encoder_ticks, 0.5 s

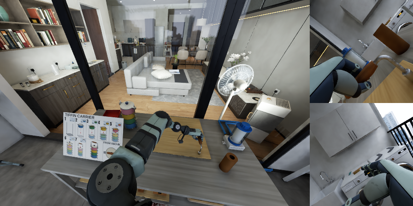R joints 33 134 76 122 -66 12 0, 301 -589 339, 98 20 -6, 21 -97 9, 81, tips 13 -10 103, 18 89 104, 3 90 105, -11 90 102. L joints 90 29 -7 54 -70 7 -49, 622 273 74, 43 -38 -82, -61 55 -57, 0, tips 13 -30 103, 20 -44 105, 5 -40 104, -9 -34 55. Torso joints 748. Base. Head 56 34. Camera 102 73 700, 46 69 -56, 83 -56 0
2427,3572,2916,3440,1297,2187,2044,81,13,-10,103,18,89,104,3,90,105,-11,90,102,3076,2383,1972,2663,1255,2126,1492,0,13,-30,103,20,-44,105,5,-40,104,-9,-34,55,748,0,0,2048,2688,2437

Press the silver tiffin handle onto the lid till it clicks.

2427,3572,2914,3439,1296,2186,2045,81,13,-10,103,18,89,104,3,90,105,-11,90,102,3136,2381,1944,2722,1253,2123,1484,0,17,-58,89,16,-30,98,3,-27,96,-9,-35,51,748,0,0,2048,2687,2438
